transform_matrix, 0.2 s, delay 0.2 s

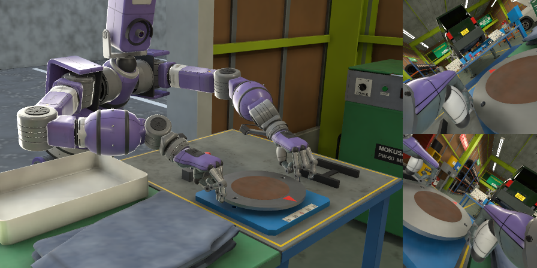R 658 -284 38, 41 -2 -91, 91 -3 41, 0, tips 21 44 81, 17 46 124, 6 44 74, -11 73 122. L 781 -73 39, 36 -20 -91, -80 45 -41, 0, tips 22 -44 80, 17 -49 125, 6 -44 75, -11 -71 121. Base. Camera 1135 -1159 505, -49 82 -30, 85 52 1
right matrix: 0.037 0.913 0.407 0.658 0.999 -0.031 -0.021 -0.284 -0.007 0.408 -0.913 0.038; gripper: 0.000; thumb: 0.021 0.044 0.081; index: 0.017 0.046 0.124; middle: 0.006 0.044 0.074; ring: -0.011 0.073 0.122
left matrix: -0.486 -0.797 0.358 0.781 -0.874 0.445 -0.196 -0.073 -0.003 -0.408 -0.913 0.039; gripper: 0.000; thumb: 0.022 -0.044 0.080; index: 0.017 -0.049 0.125; middle: 0.006 -0.044 0.075; ring: -0.011 -0.071 0.121
base: 0.000 0.000 0.000

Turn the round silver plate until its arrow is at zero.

right matrix: 0.024 0.914 0.406 0.657 1.000 -0.022 -0.011 -0.281 -0.001 0.406 -0.914 0.037; index: 0.017 0.048 0.125
left matrix: -0.495 -0.793 0.355 0.778 -0.869 0.450 -0.206 -0.078 0.004 -0.410 -0.912 0.039; thumb: 0.023 -0.044 0.080; index: 0.017 -0.048 0.125
